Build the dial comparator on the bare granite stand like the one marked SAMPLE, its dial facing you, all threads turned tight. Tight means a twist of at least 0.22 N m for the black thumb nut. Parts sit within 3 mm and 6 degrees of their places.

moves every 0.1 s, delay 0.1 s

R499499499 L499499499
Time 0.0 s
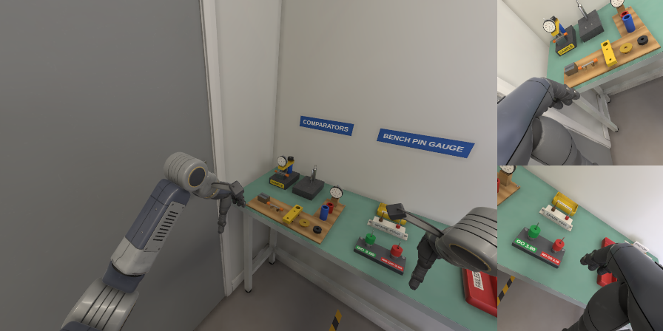C527 R599601328500599510570493571096t515488623i521606624m504606625r487607622l472604602e629576245 L490598366507600502455505411096t515512623i521394624m504394625r487393622l472396602e434603303 E501526

R499497499 L499497499
R499491499e500491501 L499491499e500492500
R499483499e500483501 L499483498e500484500
R499476498e500479502 L499477498e500478501
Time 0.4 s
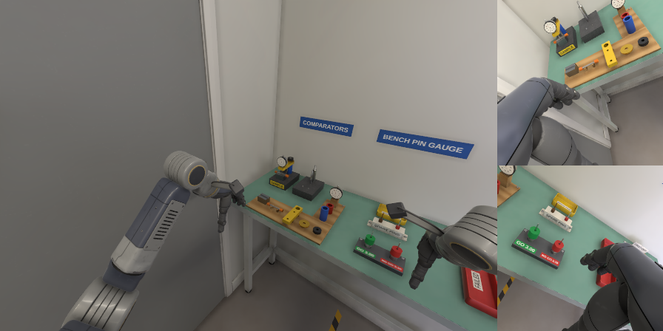C527 R599601328500600510570493571096t515488623i521606624m504606625r487607622l472604602e629576245 L490598366507600502455505411096t515512623i521394624m504394625r487393622l472396602e434603303 E501526

R499475498e500479503 L499476498e501478501
R499477499e500479502 L499477499e501478501
R499479499e500480502 L499479500e500479500
R499478499e500479502 L499479499e500479500
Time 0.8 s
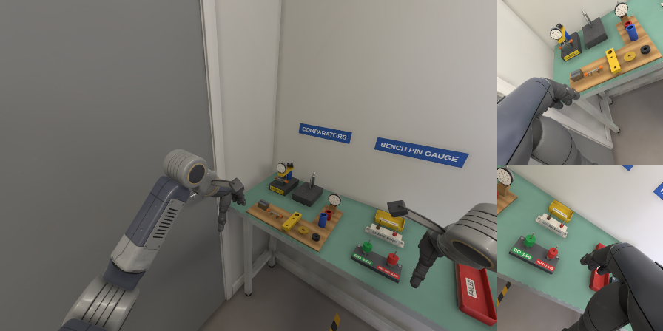C527 R599600328500599510570493571096t515488623i521606624m504606625r487607622l472604602e629576246 L490597366507600502455505411096t515512623i521394624m504394625r487393622l472396602e434603304 E501526

R499479499e500479501 L499479499e500480500
R499480499e500480501 L499480498e500481500
R499484499e500483500 L499484498e500484498
R499491499e500489500 L499492499e499490497
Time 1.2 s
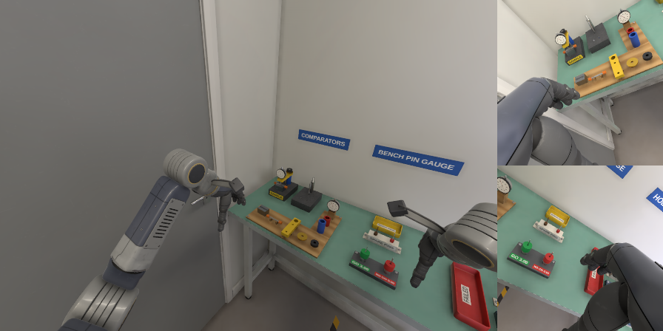C527 R600600328500599510570493571096t515488623i521606624m504606625r487607622l472604602e629576246 L490597366507600502455505411096t515512623i521394624m504394625r487393622l472396602e434603304 E501526

hold
hold
hold
hold
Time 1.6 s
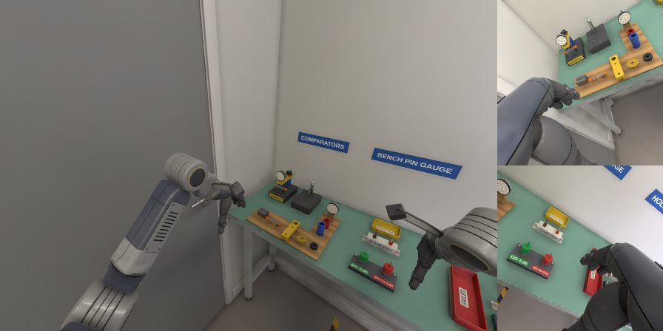C527 R600602328500599510570493571096t515488623i521606624m504606625r487607622l472604602e629576245 L490599366507600502455505411096t515512623i521394624m504394625r487393622l472396602e434603303 E501526

R494502499498496500500t500501501i500499501m500498500r500498500l500499501 L498510491500496502500
R490505499495491501500t500503501m500499500r500497500l500498501 L498522483499491504500
R487508499493488502500t500513503i500493502m500494500 L498532478498488505500
R484510499492485502500t500501500i500499500m500498500 L498538475498487505500
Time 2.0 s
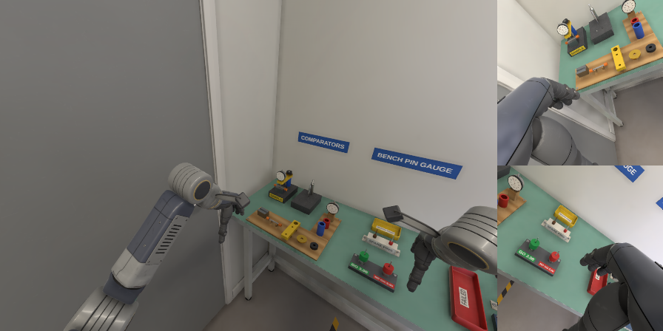C527 R597603328498600505563498577096t515490624i521604625m504605625r488604622l472603603e629576246 L490605361503600501463502407096t515512623i521394624m504394625r487393622l472396602e434606301 E501526

R482512500493484502500 L497540472498487504500
R482512500494483502500 L496540471497487504500
R482512499494483502500i500501500e500504503 L495540470497487503500
R482512498495483502500t500499500e499505503 L494539469498487502500
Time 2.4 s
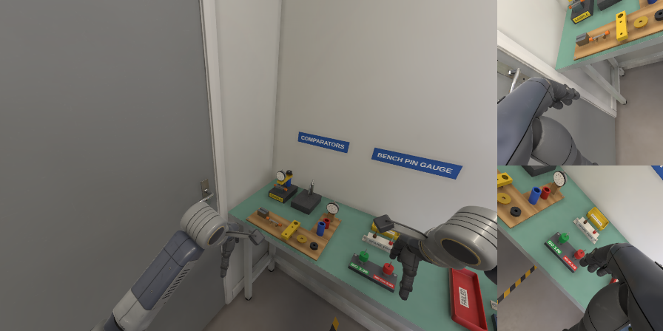C527 R589609328495600493542509590096t515491624i521603625m504603625r488604622l472602603e629578248 L488624349497600497483497402096t515512623i521394624m504394625r487393622l472396602e434619292 E501526

R481513498497483502500e498507503 L493538469498488502500
R480514497498482503500 L493538469497489502500
R480513497499482502500 L493538468497489500500
R480513497500483502500 L492537468497489500500e501521459
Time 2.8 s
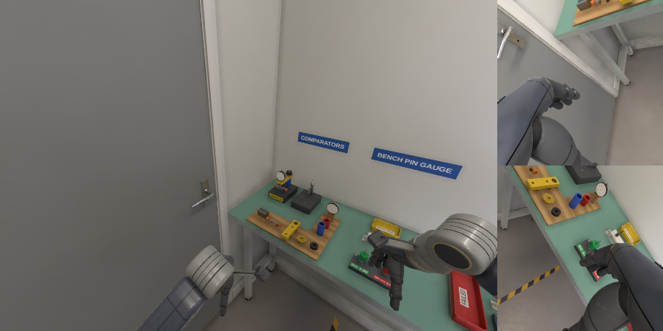C527 R581615327495599486515514598096t515490624i521603625m504603625r488604622l472602603e628582249 L486641335496600493501493400096t515512623i521394624m504394625r487393622l472396602e435631277 E501526

R479514496501482501500 L491537468497489499500
R479514495502482501500 L490536468497490499500
R479514495504483501500 L489535467497490499500
R480513495505484500500 L490534467498491498500
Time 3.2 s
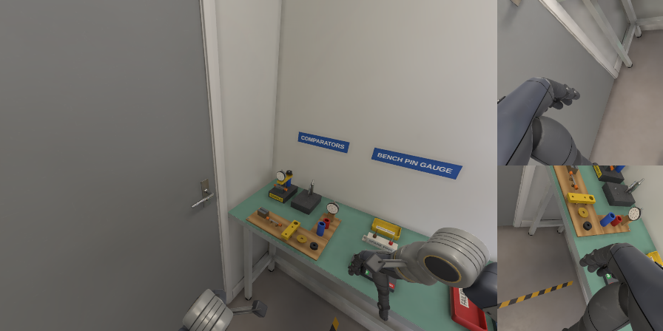C527 R572622326497599487488513598096t515490624i521603625m504603625r488604622l472602603e627587248 L482657321499599489518489402096t515512623i521394624m504394625r487393622l472396602e438640255 E501526

R481513494506484499500e497510494 L491533467497491497500
R481513493506484499500 L491533467497492497500e544491430
R480514493507484498500 L489534466497492497500
R479514494508484497500 L487535464496492497500
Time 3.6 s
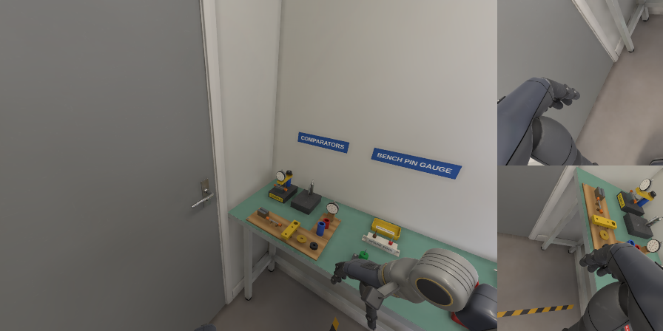C526 R564628324500600495464504593096t515490624i521603625m504603625r488604622l472602603e625593246 L478672307505599485530484406096t515512623i521394624m504394625r487393622l472396602e455640223 E501526

R479513494509485496500 L486534464496492496500
R480513493509485496500 L487534464496492495500e513477462
R481512492509486495500 L487533464496492495500e502481469
R481512492510487494500 L486532464496493496500e500482474
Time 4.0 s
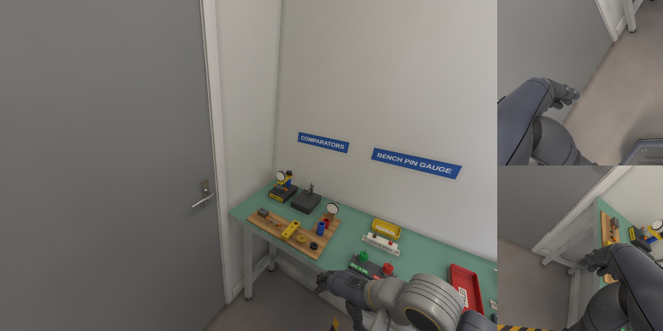C526 R556635322506599510443496582096t515490624i521603625m504603625r488604622l472602603e623598243 L473688291514597480540476412096t515512623i521394624m504394625r487393622l472396602e466631202 E501526

R481513492510487493500 L486532464496493495500
R482512492510487492500 L486532464496493494500
R482512492511487492500 L485532464495494495500
R483512492511488492500 L485532464495494495500
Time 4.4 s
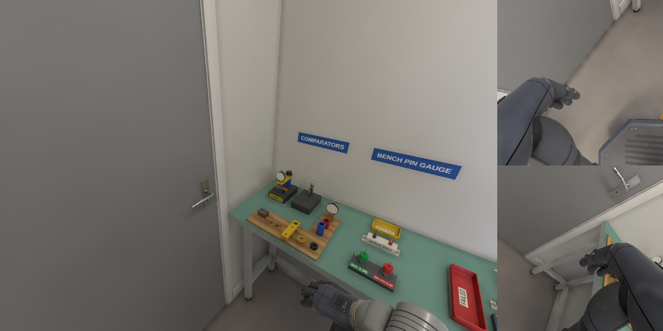C526 R548640319513595527427491567096t515490624i521603625m504603625r488604622l472602603e622602241 L468702275525594476547467418096t515512623i521394624m504394625r487393622l472396602e467623192 E501526

R483511492510489491500 L485531464495494494500
R483511492510489490500 L485531463495495493500
R484512492510490489500 L484531463495495493500
R486511492510491489500 L484530463494495494500
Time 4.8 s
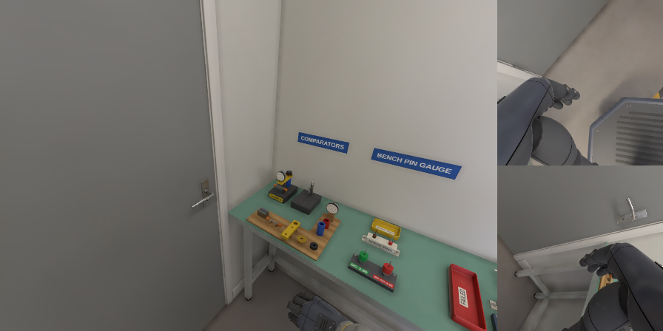C526 R541646317520587545415493552096t515490624i521603625m504603625r487604622l472602603e619607239 L462716259536589471549456425096t515512623i521394624m504394625r487393622l472396602e464619187 E501526

R487509494509492490500 L484530463494495494500
R489507495507493492500 L484530463494496494500
R493505497504496495500 L484530464493496493500
L484529465493496493500
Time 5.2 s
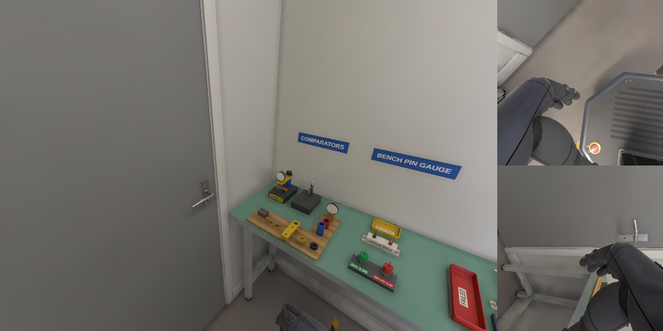C526 R536649315526577558409499541096t515490624i521603625m504603625r488604622l472602603e616612239 L455730242547582466549444434096t515512623i521394624m504394625r487393622l472396602e457620186 E501526

L486525469494497494500
R500499499500500500500 L488520474496497496500
L493512484498498498500
L498504494499500499500
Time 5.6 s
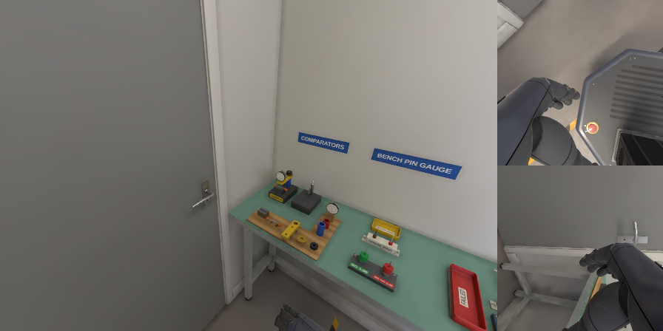C526 R536649315526577559409500541096t515490624i521603625m504603625r488604622l472602603e615613239 L450740229555574462548435441096t515512623i521394624m504394625r487393622l472396602e447622188 E501526

L500500499
hold
hold
B503500499
B510500497
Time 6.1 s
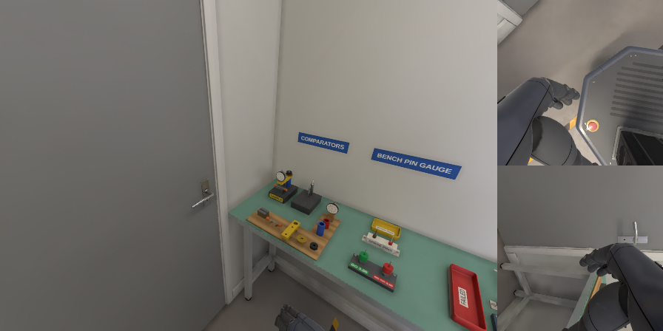C526 R536649315526577558409500541096t515490624i521603625m504603625r487604622l472602603e615613239 L450740229556574462547434441096t515512623i521394624m504394625r487393622l472396602e446622188 E501526

B518500494
B526500491
B533500489
B540499487
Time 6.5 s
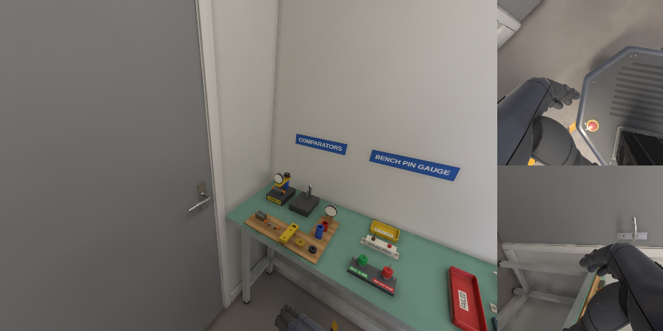C526 R536649315526577559409500541096t515490624i521603625m504603625r488604622l472602603e615613240 L450740230556574462547434441096t515512623i521394624m504394625r487393622l472396602e446622190 E501526

B546499484
B551499482
B555500481
B559499480
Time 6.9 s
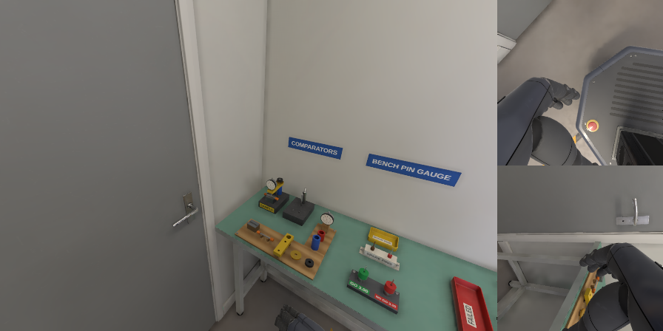C526 R536649315526577559409500541096t515490624i521603625m504603625r488604622l472602603e615613240 L450740229556574462547434441096t515512623i521394624m504394625r487393622l472396602e446622189 E501526

B563499479
B565499478
B565499478
B565499478
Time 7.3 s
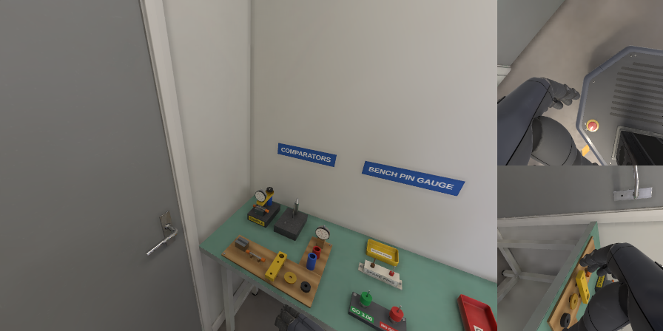C526 R536649315526577558409500541096t515490624i521603625m504603625r488604622l472602603e616613239 L450740229556574462547434441096t515512623i521394624m504394625r487393622l472396602e446622189 E501526

B564499478
B562499479
B559499480
B555499481
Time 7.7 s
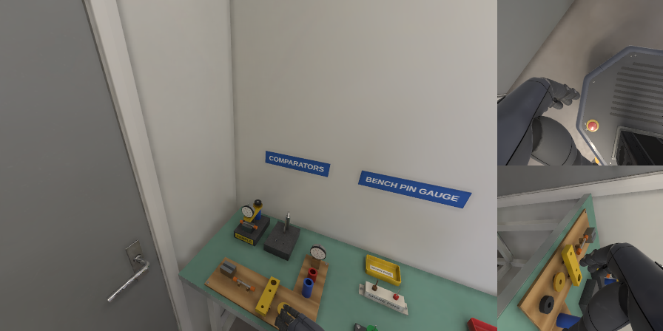C527 R536649315526577558409500541096t515490624i521603625m504603625r488604622l472602603e616613239 L450740229556574462547434441096t515512623i521394624m504394625r487393622l472396602e446622188 E501526

B551499483
B545499485
B539499487
B532500489
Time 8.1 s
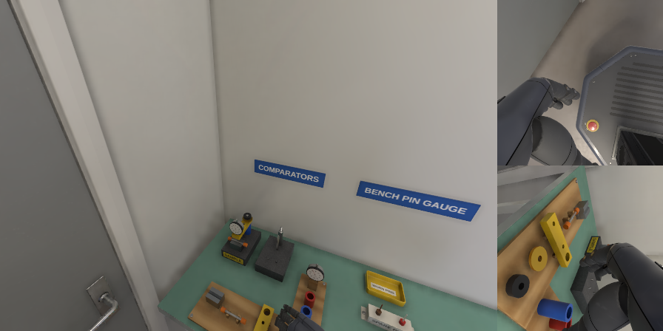C527 R536649315526577558409500541096t515490624i521603625m504603625r487604622l472602603e616612240 L450740229556574462547434441096t515512623i521394624m504394625r487393622l472396602e446622190 E501526

B525500491
B517500494
B509500497
hold
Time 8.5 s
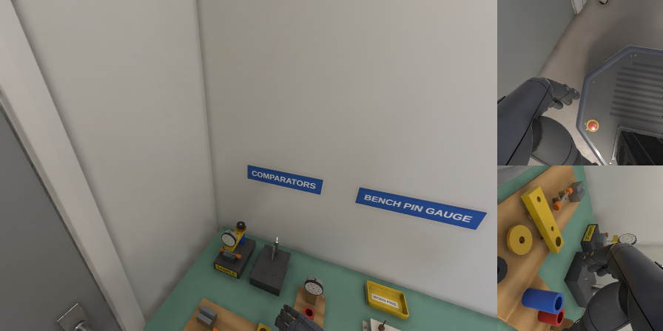C527 R536649314526577558409500541096t515490624i521603625m504603625r487604622l472602603e615612238 L450740228555574461547434441096t515512623i521394624m504394625r487393622l472396602e446622187 E501526

hold
hold
hold
hold
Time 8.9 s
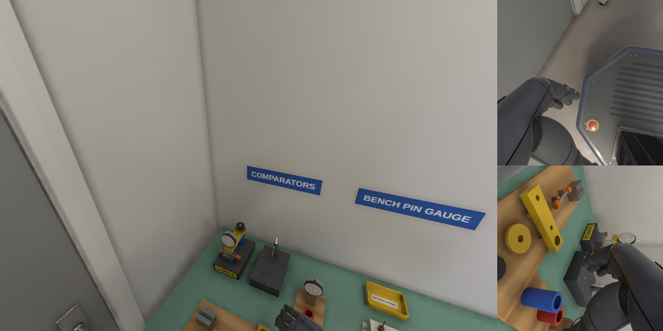C526 R536649315526577558409500541096t515490624i521603625m504603625r488604622l472602603e615613239 L450740229556574462547434441096t515512623i521394624m504394625r487393622l472396602e446622189 E501526

L500500500 E499507
E496529
E491561
E487588
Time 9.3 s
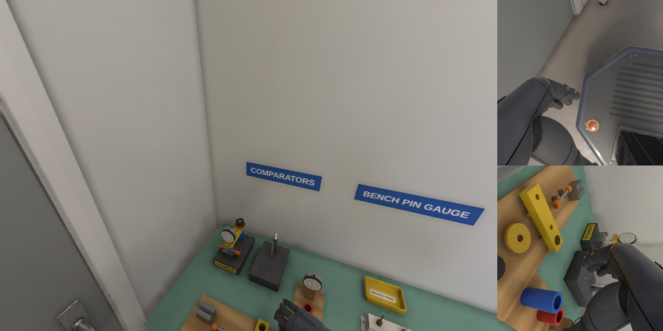C529 R536648315526577558409500541096t515490624i521603625m504603625r488604622l472602603e615612240 L450739229556574462547434441096t515512623i521394624m504394625r487393622l472396602e446621188 E500529

E485600
E486592
E490564
hold
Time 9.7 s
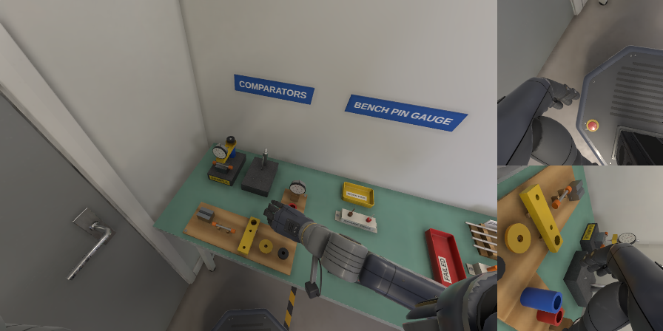C551 R531640321523577560407500536096t515490624i521603625m504603625r488604622l472602603e614603250 L450731230558574465550434444096t515512623i521394624m504394625r487393622l472396602e448613189 E497551

hold
hold
hold
hold
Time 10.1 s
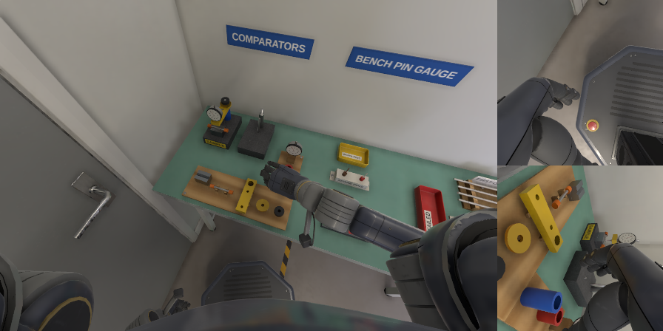C558 R529638323522577560406500534096t515490624i521603625m504603625r487604622l472602603e614601254 L450729231558574466551434445096t515512623i521394624m504394625r487393622l472396602e449611190 E496558

hold
R503512504t500503501i500498501m500498500r500499500l500501500
R506524508500499500500t500512501i500488501m500490500r500490500l500495503
R506526509t500514500i500487500m500488500r500488500l501493504
R504523508m500488500r500489500l501490504
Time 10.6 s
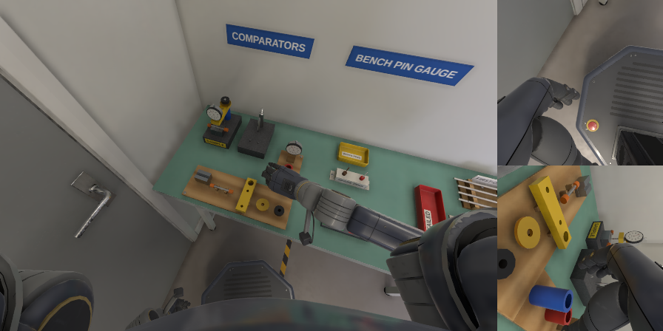C558 R531645326521577560406500533083t515498625i521595626m504597625r488597622l472600605e614601253 L450729231558574466551434445096t515512623i521394624m504394625r487393622l472396602e449611190 E496558

R502518506t500509499i500492499m500488500r500488500l500490504
R501513504t500514500i500488500m500488500r500488500l500491502
R501506502t500514500i500487500m500488500r500488500l500486501
Rt500512500i500488500m500488500r500488500l500488500
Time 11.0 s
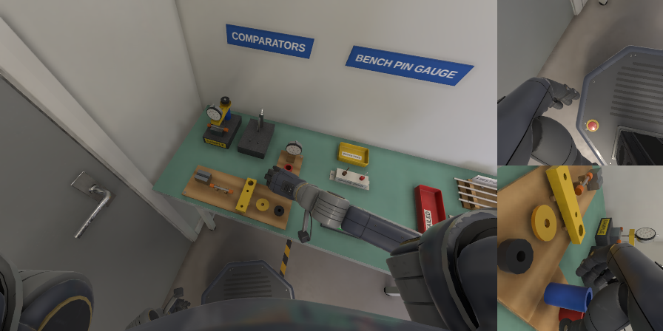C558 R532652328521577560406500533054t515513624i521581625m504581625r488582622l473587609e613602252 L450729231558574466551434445096t515512623i521394624m504394625r487393622l472396602e449611190 E496558

Rt500509500i500488500m500488500r500488500l500489500
R500500499t500509500i500488500m500488500r500488500l500488500
Rt500509500i500493500m500495500r500495500l500488500
Rt500508500i500495500m500494500r500494500l500495500
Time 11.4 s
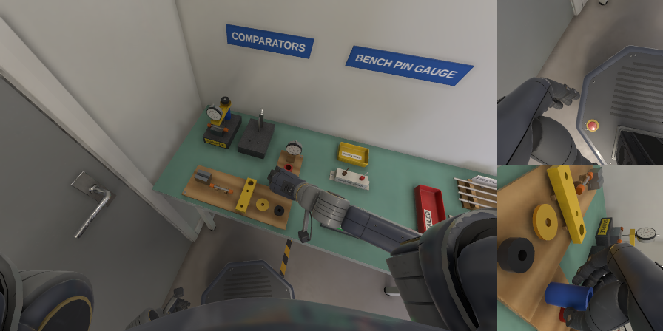C558 R532652328521577560406500533027t515525624i521567626m504567626r488567622l472570609e613602252 L450729231558574466551434445096t515512623i521394624m504394625r487393622l472396602e449611190 E496558

Rt500501499i500498499m500498499r500494500l500495500
Rt501506498i500495498m500496498
R500498500t502513496i500493498m500495498
R499489500t502515496
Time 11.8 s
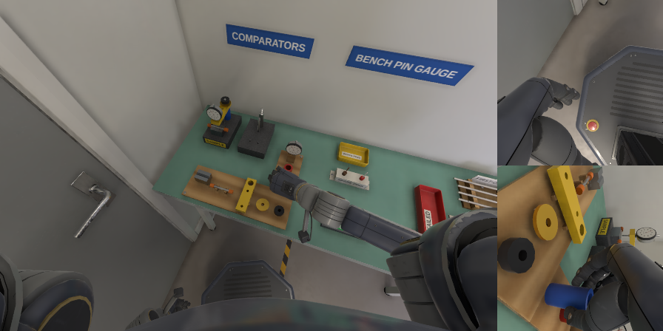C558 R532652328521577560406500533025t515525624i521565625m504565625r488561622l472564609e613602252 L450729231558574466551434445096t515512623i521394624m504394625r487393622l472396602e449611190 E496558

R499479502t501515496i499492498m500495498r500498500l500498500
R497472512i499491498m500494498
R493469524t500513497m501493498l500498500
R490473534
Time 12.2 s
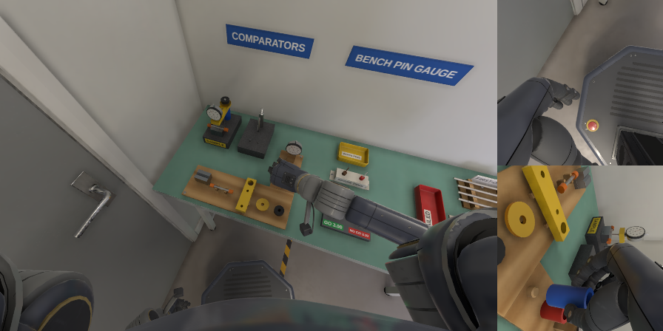C558 R531642332521577560406500533022t516528624i521564625m503566626r487560622l472562609e615600258 L450729231558574466551434445096t515512623i521394624m504394625r487393622l472396602e449611190 E496558

R489478540501500499500
R488479543
R488479543
R488479542
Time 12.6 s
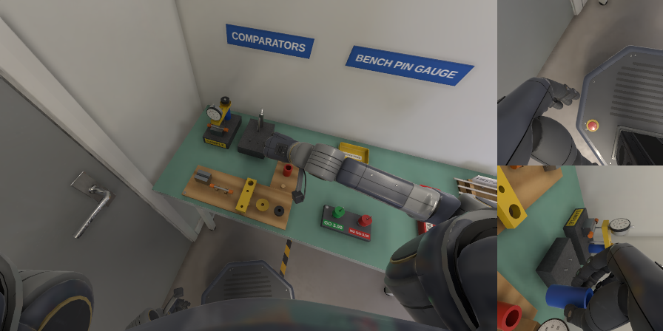C558 R526632350522577560406501533022t516527624i521563625m504566626r488560622l472561609e611596277 L450729230558574466551434445096t515512623i521394624m504394625r487393622l472396602e449611190 E496558

R489478542
R489478542
R488479542t499514496
R488479542
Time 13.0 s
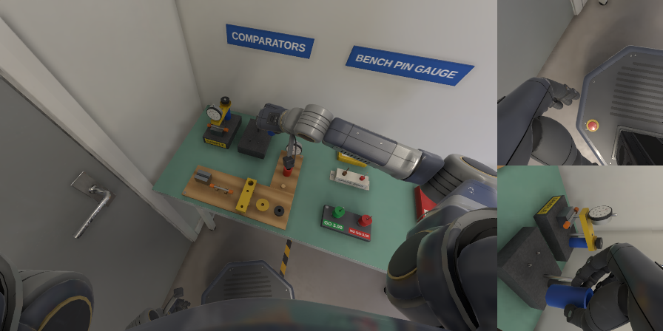C558 R521623369522577560406501533022t516527624i521563625m504566626r488560622l472561609e605587294 L450729230558574466551434445096t515512623i521394624m504394625r487393622l472396602e449611190 E496558

R489478542
R489479541m500493497r500497499
R489484537e480480522
R493499526e485492513
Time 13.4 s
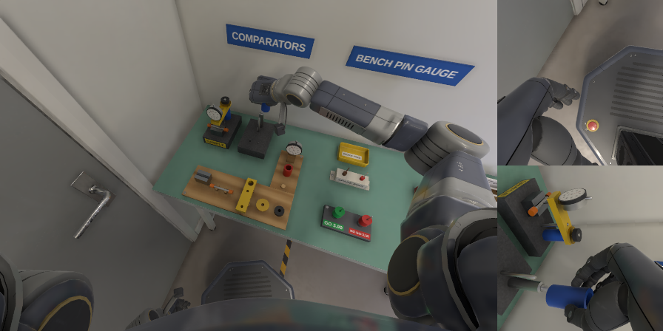C558 R516615388522577560406500533022t516527624i521563625m504565626r487559622l472561609e596578307 L450729230558574466551434445096t515512623i521394624m504394625r487393622l472396602e449611190 E496558

R497512513e491505504
R499511503
R501503500
hold
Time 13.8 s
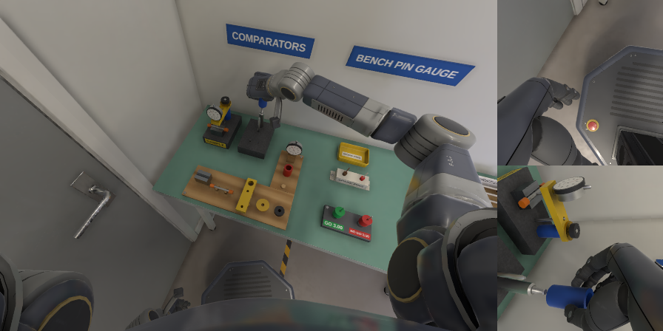C558 R515618394522576561406500533022t516527624i521563625m504565625r487558622l472561609e591577310 L450729230558574466551434445096t515512623i521394624m504394625r487393622l472396602e449611189 E496558

R500500498
R500500498499500501500
R500503498496500501500
R500507498493500501500
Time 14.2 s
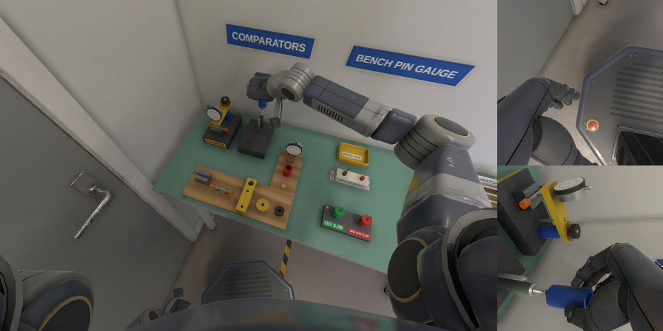C558 R515618394521577560406500533022t516527624i521563625m504565625r487558622l472561609e591577310 L450729230558574466551434445096t515512623i521394624m504394625r487393622l472396602e449611190 E496558

R500509498491500502500t498514496r500499500
R500510498492500502500
R500512499495500501500
R500516499
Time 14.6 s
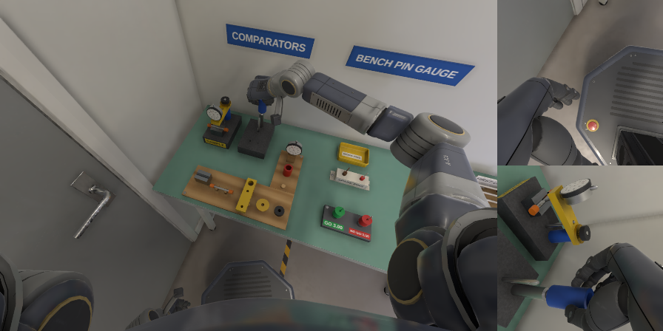C558 R515623393519584550406502533022t515527624i521563625m504566625r487559622l472561609e590577311 L450729230558574466551434445096t515512623i521394624m504394625r487393622l472396602e449611189 E496558

R500520498
R500523498e498508498
R500524499
R501523499
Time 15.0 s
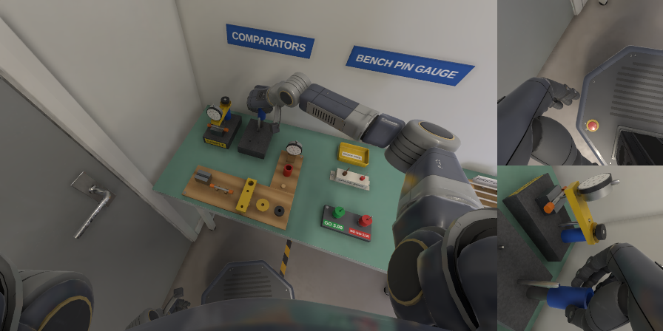C558 R515633393519585549406502533022t514527624i521563625m504566625r487558622l472561609e589581311 L450729230558574466551434445096t515512623i521394624m504394625r487393622l472396602e449611190 E496558

R500522498
R500519499
R500514499
R501508499
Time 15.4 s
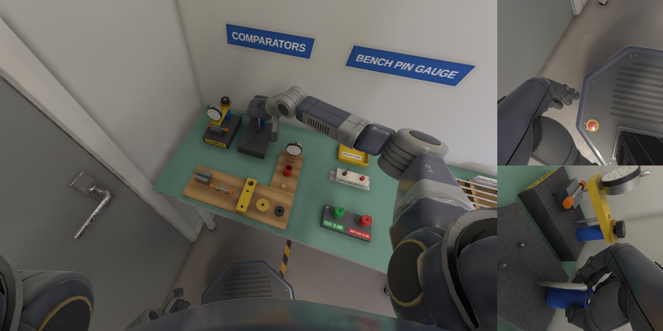C558 R514641393519585549406502533022t514527624i521563625m504566625r487559622l472561609e587586310 L450729230558574466551434445096t515512623i521394624m504394625r487393622l472396602e449611189 E496558

R501503498
hold
hold
Rt500507499i500497499m500496499r500500499
R500499499t501500500i500499500m500499500r500499500
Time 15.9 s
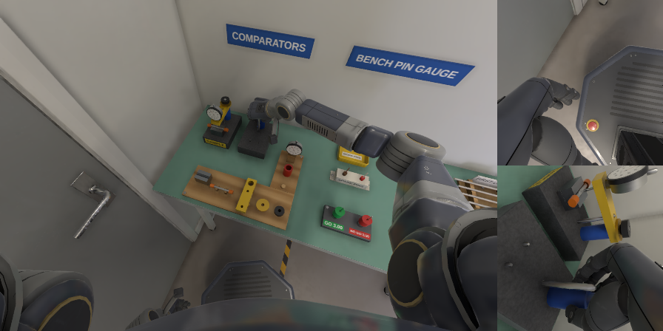C558 R515644393519585549406502533022t514527624i521563625m504566625r487559622l472561609e586587309 L450729230558574466551434445096t515512623i521394624m504394625r487393622l472396602e449611189 E496558

Rt500499500i500502500m500501500r500501500l500502500
Rt500498500i500503500m500503500r500503500l500503500
Rt500497500i500504500m500504500r500505500l500505500
Rt500493500i500509500m500508500r500510500l500512500
Rt500485500i500516500m500515500r500522500l499519501
